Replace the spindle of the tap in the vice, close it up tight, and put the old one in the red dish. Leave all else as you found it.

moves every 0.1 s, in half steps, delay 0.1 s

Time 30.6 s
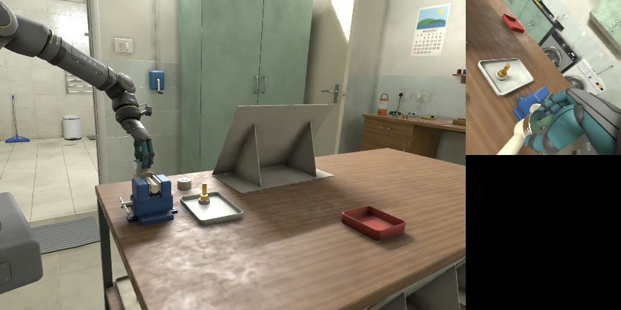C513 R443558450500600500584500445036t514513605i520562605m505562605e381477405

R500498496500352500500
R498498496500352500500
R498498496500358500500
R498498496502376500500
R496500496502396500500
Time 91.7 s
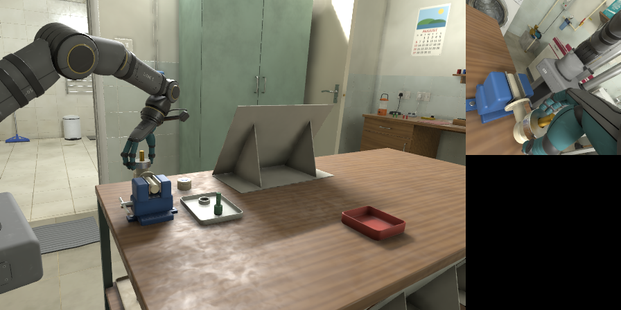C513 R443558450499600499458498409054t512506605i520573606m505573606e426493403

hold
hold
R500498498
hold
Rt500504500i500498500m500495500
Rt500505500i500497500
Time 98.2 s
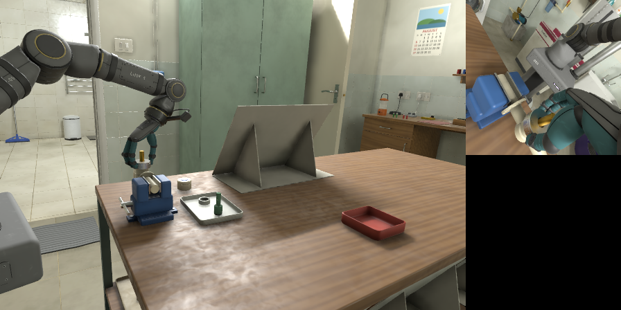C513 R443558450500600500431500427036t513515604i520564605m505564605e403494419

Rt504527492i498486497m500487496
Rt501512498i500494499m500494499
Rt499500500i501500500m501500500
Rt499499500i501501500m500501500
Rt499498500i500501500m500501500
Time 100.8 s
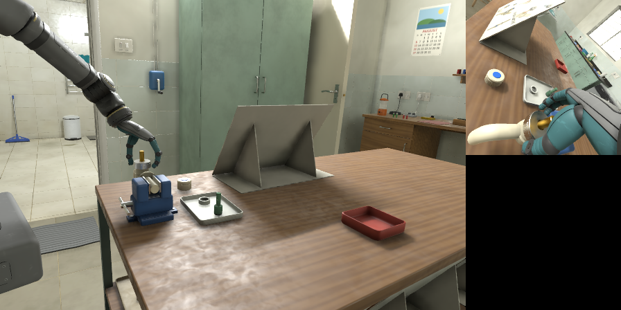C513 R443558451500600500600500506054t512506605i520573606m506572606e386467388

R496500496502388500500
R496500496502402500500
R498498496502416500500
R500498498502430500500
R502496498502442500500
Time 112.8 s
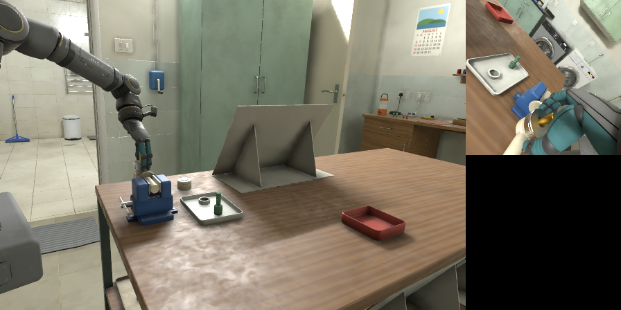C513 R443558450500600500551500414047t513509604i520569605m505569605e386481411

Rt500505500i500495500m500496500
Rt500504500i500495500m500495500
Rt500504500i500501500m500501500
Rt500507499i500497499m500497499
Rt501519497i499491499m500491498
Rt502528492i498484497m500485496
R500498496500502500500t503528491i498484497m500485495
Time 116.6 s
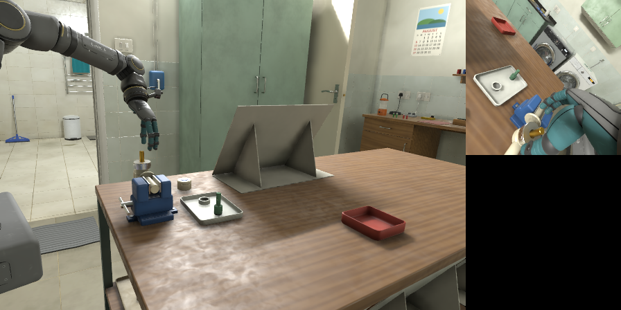C513 R450546460499600500568501426061t513503605i520576605m505576606e389482411

R577562602500430498500
R577572600502432498500
R572580592502434498500
R560580576502440500500
R539570549502452500500
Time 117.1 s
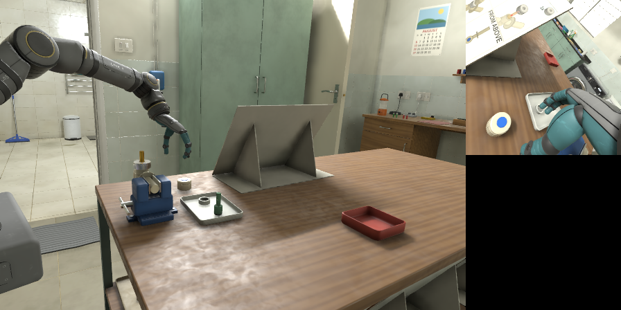C513 R465561479500600499593500464061t513503605i520576605m505576606e397494421

R521554525504466500500
R508532508
hold
R500506498
hold
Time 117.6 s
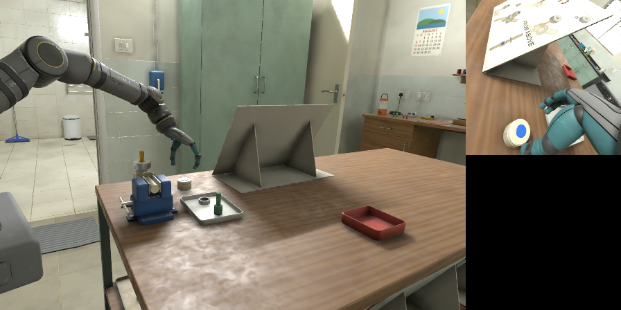C513 R466566481500600500597500475061t513503605i520576605m505576606e398496422

hold
R500510498500500500500
R500522498
R500544500
R500560500
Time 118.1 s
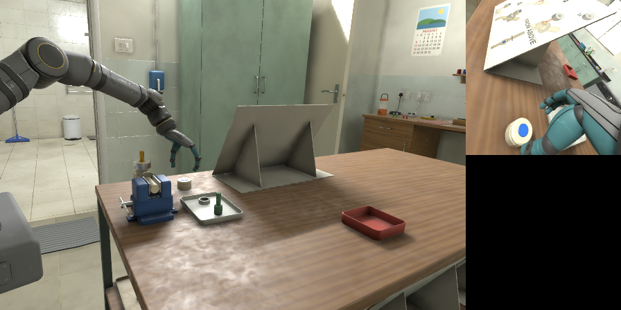C513 R466570481500600500597500475061t513503605i520576605m505576606e399498422

R498568500
R498562498
R500548498
R500534496
hold
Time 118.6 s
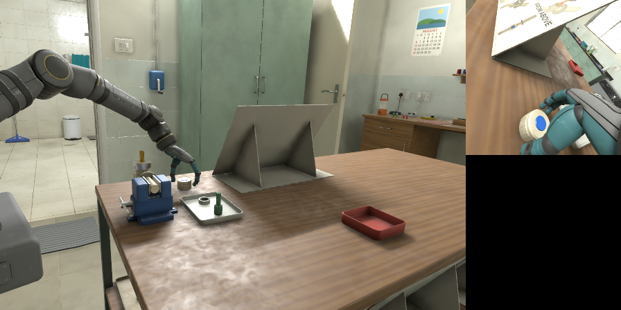C513 R466582481500600500597500475061t513503605i520576605m505576606e399504425

R500508496
hold
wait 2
Rt500502500i500498500m500498500
Rt500504500i500496500m500495500
Rt500504500i500496500
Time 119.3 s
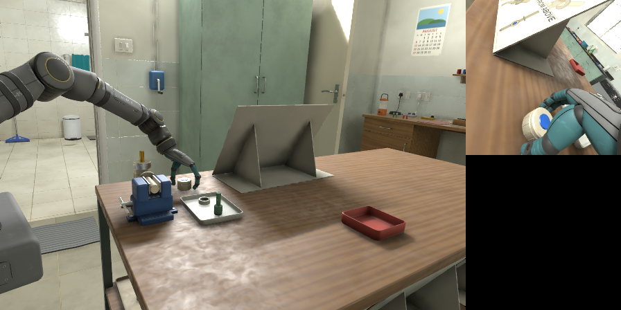C513 R466583481500600500597500475056t513505605i520574605m505573606e399504425

Rt500504500i500496500m500495500
Rt500504500i500496500m500495500
Rt500504500i500496500m500495500
Rt500504500i500495500m500494500
Rt500504500i500495500m500494500
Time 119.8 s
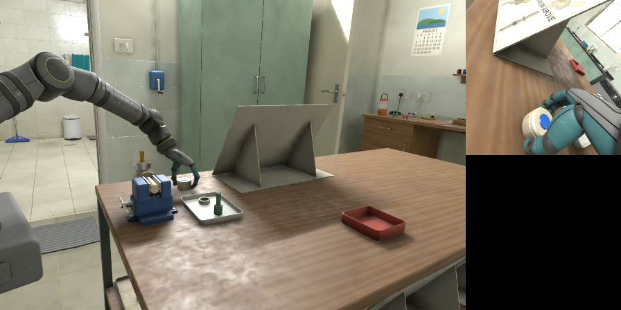C513 R466583481500600500597500475045t513510605i520568605m505567606e399504425

Rt500504500i500495500m500494500
Rt500504500i500495500m500494500
Rt500499500i500495500m500500499
Rt500501500i500499500m500498499
Rt500509499i500497499m500495498
Rt501518498i499494499m500491498
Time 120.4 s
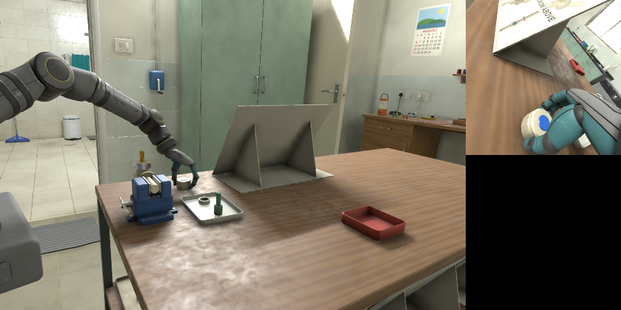C513 R466583481500600500597500475037t513512605i520563605m505562605e399504425

Rt501516498m500492498
R500490498t501516497i499493499m500491498
R500476498500498500500
R500446498500492500500
R498416496500484500500
R496388494500476500500
R494372490500470500500
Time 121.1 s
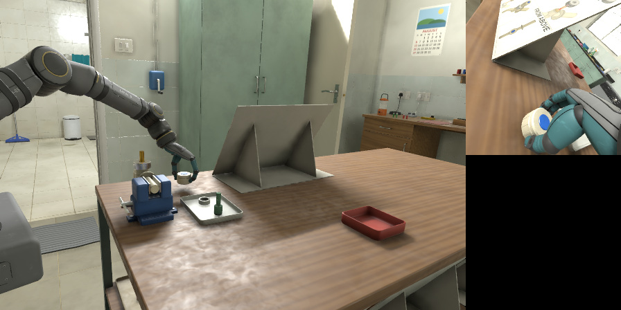C513 R466574481500600500598500480037t513512604i520563605m505562606e398497422

R485368476500466500500t501517497i499491498m500490497
R473372457500462500500t501519496i499490498m500489497
R456388437500460500500t501521496i499489498m500488497
R442404418500462500500i499490498
R432420406500462500500
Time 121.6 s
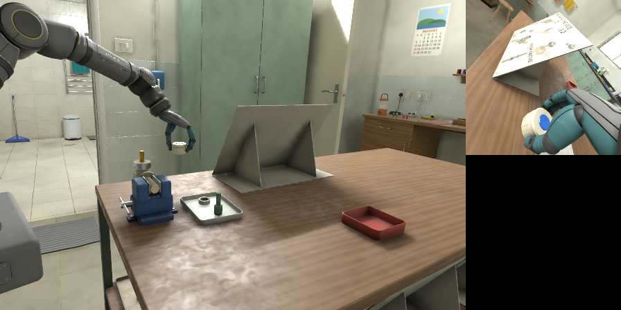C513 R460547473500600501600500508036t513512604i520562605m505562606e392476405

R427432398500464500500m500489496
R427440396498466502500
R430446402498468502500
R444456421498474502500
R459470443498482502500
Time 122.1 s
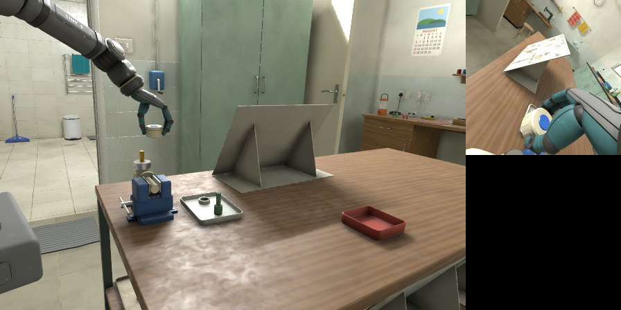C513 R447535456500600501596499529036t513512604i520562605m505561606e389464375

R477482465498490500500
hold
hold
hold
hold
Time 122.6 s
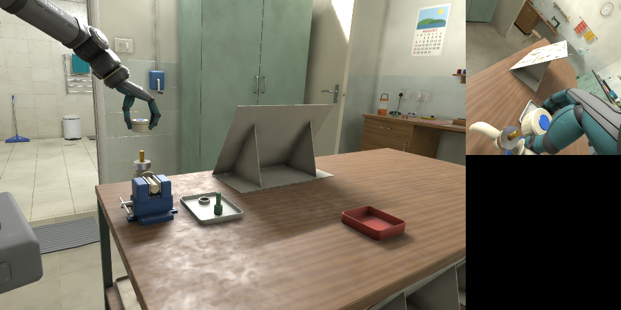C513 R443532450500600500594500535036t513512604i520562605m505561606e389463368

R500506498
R500516498
R502536496
R502550496
R502558496
R502556496
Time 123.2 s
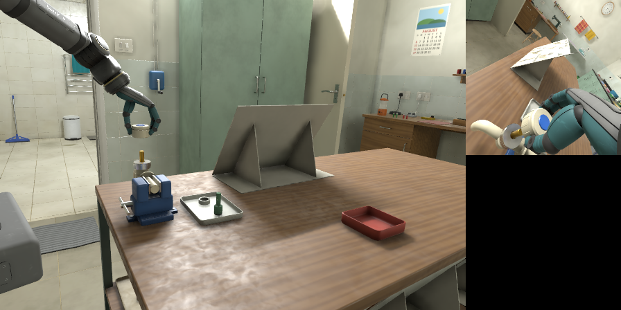C513 R443538450500600500594500535036t513512604i520562605m505561606e389464371

R500546496
R500534496
R500522498
R500514498
hold
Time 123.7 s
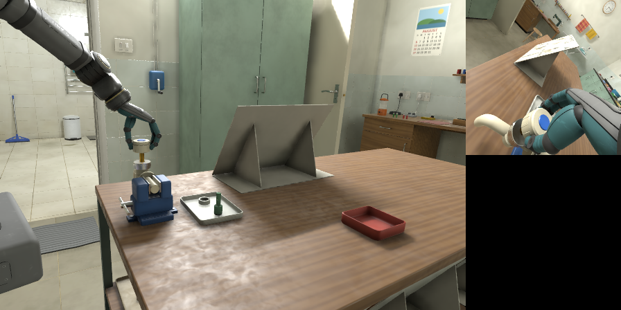C513 R443547450500600500594500535036t513512604i520562605m505561606e389464375

hold
hold
hold
R500502498
R500508498
R500516498
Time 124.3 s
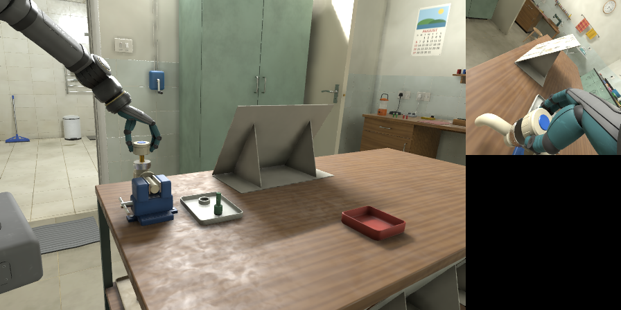C513 R443548450500600500594500535036t513512604i520562605m505561606e389464375

R500522496
R498522496
R500518496
R500510498
hold
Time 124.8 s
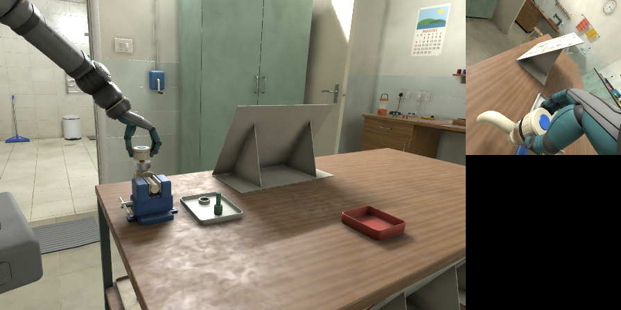C513 R443551450500600500594500535036t513512604i520561605m505561605e389464377

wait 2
Rt501511499i499495499m500495499
Rt501500500i500500501m500499500
Rt500499500i500501500m500501500
Rt500499500i500502500m500502500
Rt500499500i500502500m500502500
Rt500498500i500503500m500503500
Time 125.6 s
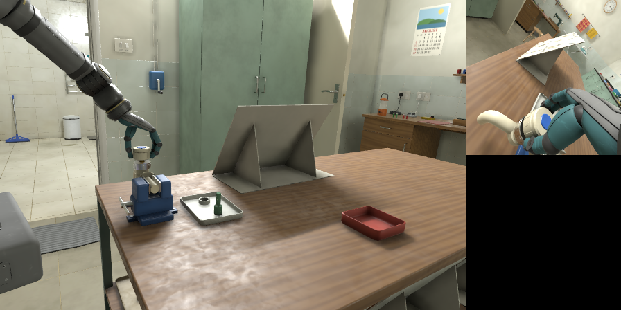C513 R443552450500600500594500535041t513510605i520564605m505564605e389465378

Rt500492500i500509500m500510500
Rt500492500i500511500m500511500
Rt500495500
hold
hold
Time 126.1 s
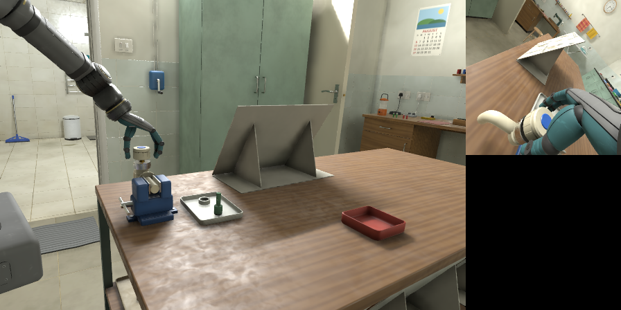C513 R443552450500600500594500535060t513502605i520575606m505575605e389464378

hold
R500492496
R500482496500496500500
R502458496500490500500
R504428496500484500500
R528426489500478500500
R565452480500472502500
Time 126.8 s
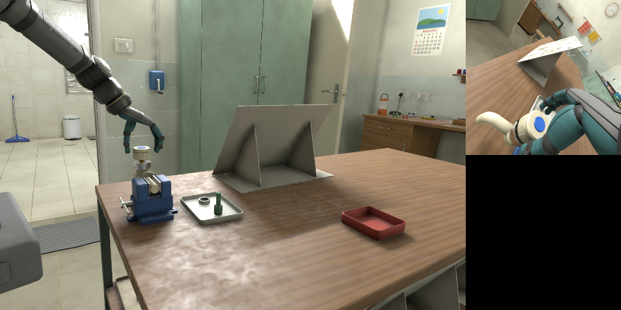C513 R444543450500600500591500542060t513502605i520575606m505575605e389464372

R599490469500470502500
R619518465502468502500
R629532461502470498500
R635538459502470496500
R637540460502472496500
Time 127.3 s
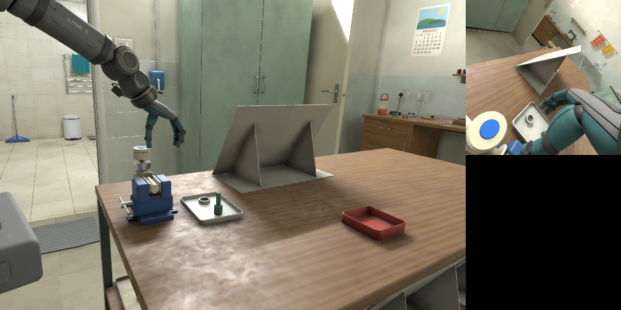C513 R464544444498600500581502558060t513502605i520575606m505575605e394465379

R635542459502472498500
R629546461502472498500
R617552463502470498500
R591552470502474498500
R558548482502480500500e562534514
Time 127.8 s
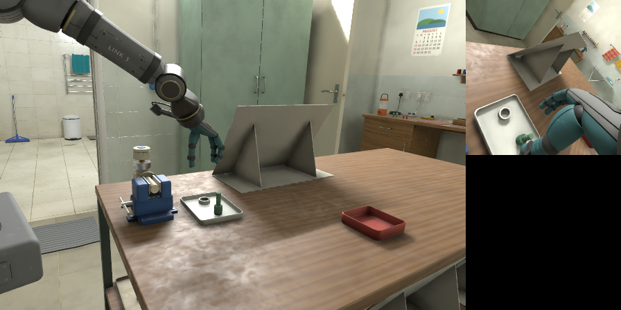C513 R490554436500600499568501573060t513502605i520575606m505575605e412472387

R528534491502488500500
R510520496
hold
hold
hold
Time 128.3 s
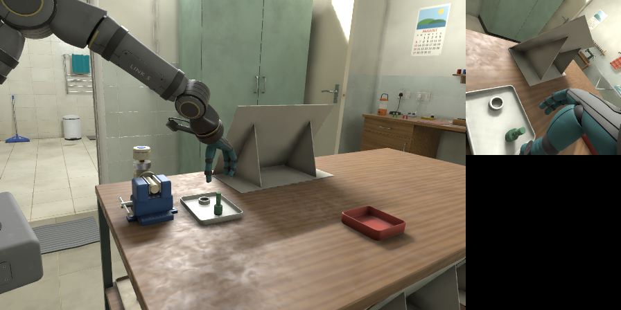C513 R495559435500600500563500578060t513502605i520575606m505575605e417475388

hold
R498510498t500502500i500498500m500497500
R498522496t500508500i500493500m500492500
R498544496t500512500i500489500m500488500
R500560496t500511500i500489500m500488500
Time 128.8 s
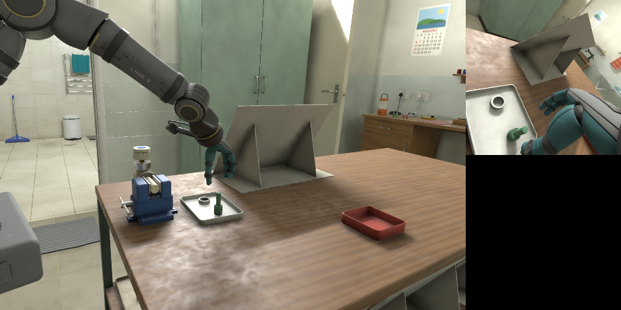C513 R495564435500600500563500578043t513511605i520567606m505566605e418476388

R500566498t500509500i500495500m500495500
R500564498t500503500i500495500m500496500
R498550498t500503500
R498536498i499497499
Rt500509499i499495499m500495499
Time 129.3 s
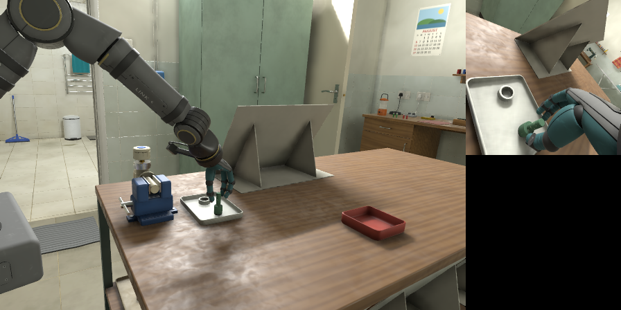C513 R495574435499600500563500578031t513517605i520561605m505560605e423480388

Rt500501500i499500500m501500500
R500502498i500501500
hold
Rm500501500
hold
Rt500506500i500496500m500495500
hold
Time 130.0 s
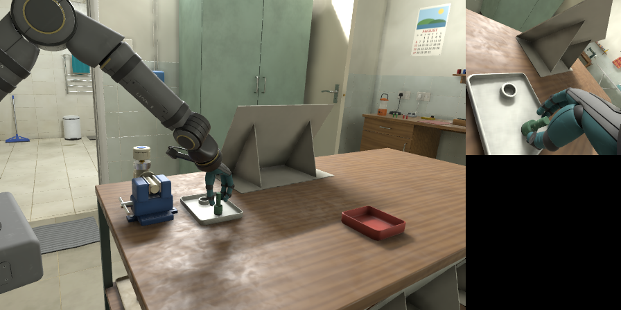C513 R495575435500600500563500578028t513519605i520560605m506560605e424480388

Rt500506500m500495500
Rt500505500i500496500m500495500
Rt500504500i500496500m500495500
Rt500505500i500496500m500495500
Rt500505500i500496500m500495500
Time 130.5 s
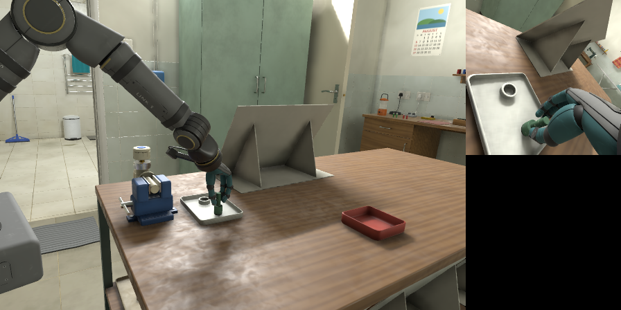C513 R495575435500600500563500578014t513526605i520554605m506552605e424480388

Rt500505500i500496500m500495500
Ri500496500m500494500
Rt500500499i500496500m500500499
Ri500496500
Ri500495500
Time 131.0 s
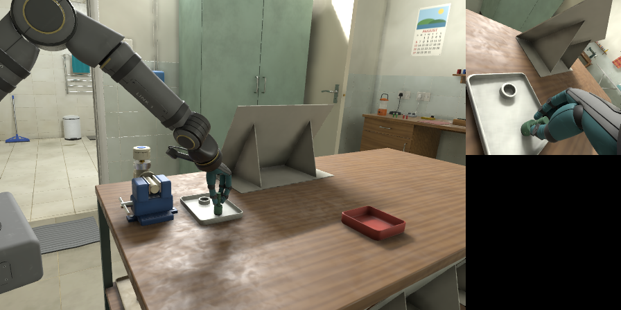C513 R495575435500600500563500578007t513529605i520549605m506549606e424480388

Rt500503500i500500499m499498500
Rt500508498i500499499m499496499
hold
Rt501508497i499498499m500496498
R500496498i499497499
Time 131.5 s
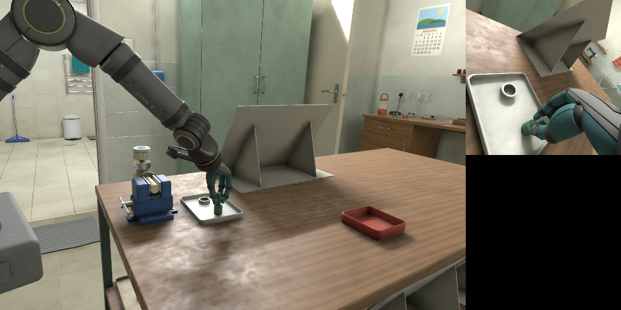C513 R495575435500600500563500578005t513530604i520548605m505548605e424480388

R500490498i499496499
R500476498500504500500t500507498m500496498
R500462496500506500500
R512442496500512500500t500508498
R538420495500520500500m500495498
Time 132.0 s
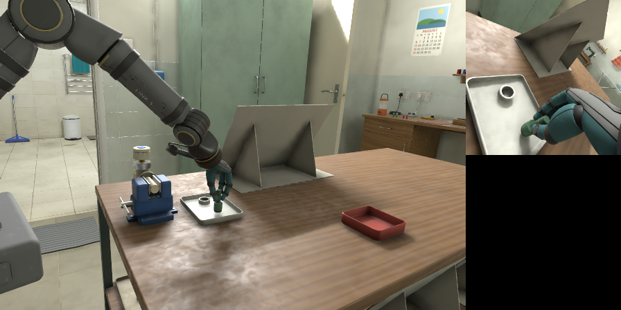C513 R495572435499600500565500576005t513530604i520547605m505548605e421479388

R570410494500526500500t500510497i499496498
R600416491500530498500i499495498
R618430489500530498500
R624442489500528498500
R610452491500524500500
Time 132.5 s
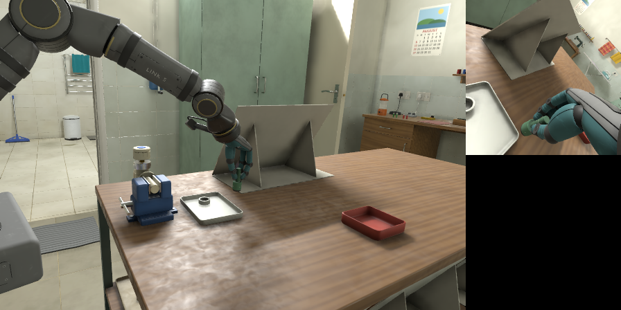C513 R512556434499600500577500563004t513531604i520547605m506548605e424484394

R584464492500518500500
R554476493500512498500
R528486495
R512494496502504498500
hold
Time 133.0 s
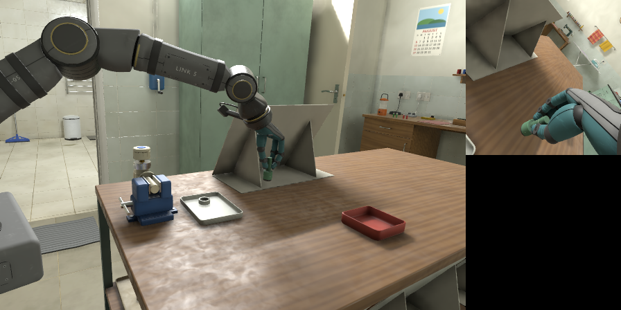C513 R526550432500600500584501555004t513531604i520547605m506548605e430491396

hold
Rt501510497m499494497
B500499500
B498496503
B494490507
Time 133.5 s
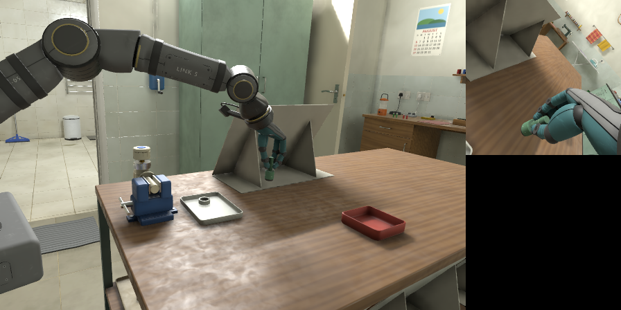C513 R526550432500600500584500554004t513531604i520547605m505548605e431491395

B490483512
B486476518
B482469523
R500498498 B479462527
B476456531
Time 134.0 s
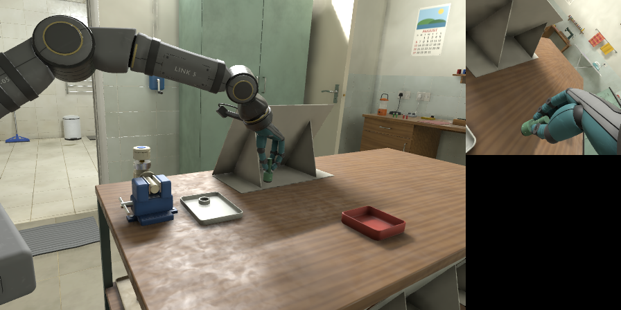C513 R524550428500600500580500559004t513531604i520547605m505548605e432492383

B473451535
B470446538
B469443541
B468440543
B466438544
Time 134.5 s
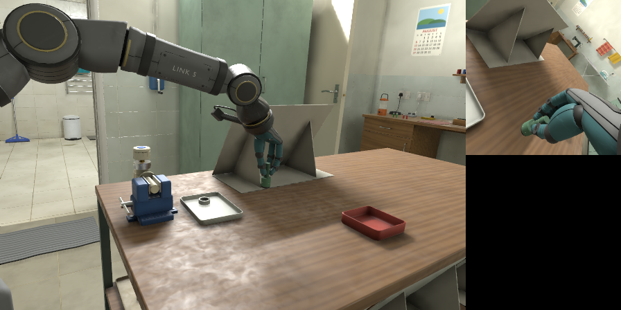C513 R521550416500600500570500571004t513531604i520547605m505548605e436492360

B466437545
B466437545
B466437545
B466438544
B468441542
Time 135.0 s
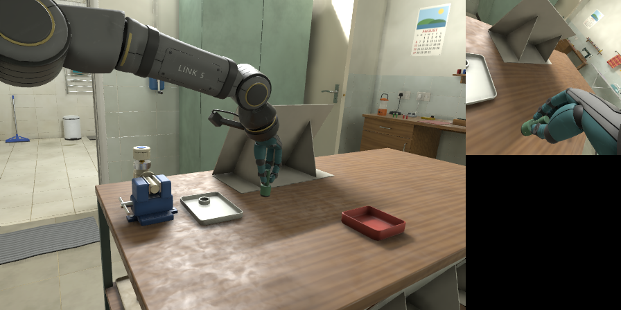C513 R520550403500600500557500582004t513531604i520547605m505548605e446492333

B470444540
B472448537
B474453534
B477459530
B480464525
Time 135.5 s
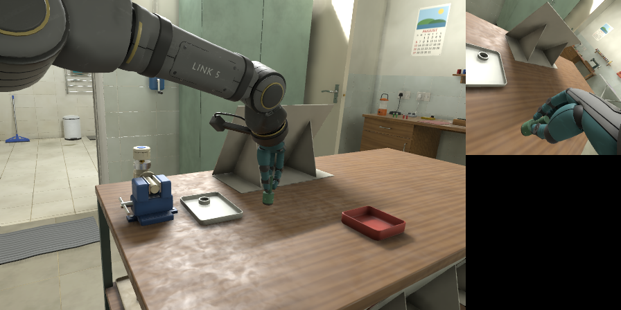C513 R521550393500600501547500588004t513531604i520547605m505548605e456492314

B483471521
B487478516
B491485511
B496492506
B499496503
